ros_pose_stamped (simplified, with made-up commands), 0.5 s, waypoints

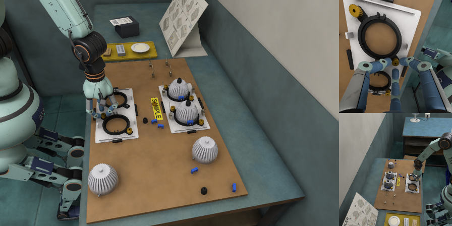R 302 -157 48, 0 0 -100, -94 34 0, 22, tips 0 -19 146, 16 9 146, -16 9 146. Base. Camera 377 -807 637, 19 70 -69, 98 -22 4
pose: {position: {x: 0.3021, y: -0.1569, z: 0.0475}, orientation: {x: 0.575, y: -0.818, z: -0.002, w: 0.001}}
gripper: {position: 0.0217}
thumb: {thumb_x: 0.0000, thumb_y: -0.0189, thumb_z: 0.1464}
index: {index_x: 0.0165, index_y: 0.0091, index_z: 0.1462}
middle: {middle_x: -0.0164, middle_y: 0.0093, middle_z: 0.1463}
base: {forward: 0.0000, left: 0.0000, turn_left: 0.000}

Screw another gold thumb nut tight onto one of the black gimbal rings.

pose: {position: {x: 0.3028, y: -0.1566, z: 0.0537}, orientation: {x: 0.579, y: -0.815, z: -0.001, w: 0.002}}
gripper: {position: 0.0224}
index: {index_x: 0.0162, index_y: 0.0090, index_z: 0.1462}
middle: {middle_x: -0.0165, middle_y: 0.0093, middle_z: 0.1463}
base: {forward: 0.0001, left: 0.0000, turn_left: 0.000}
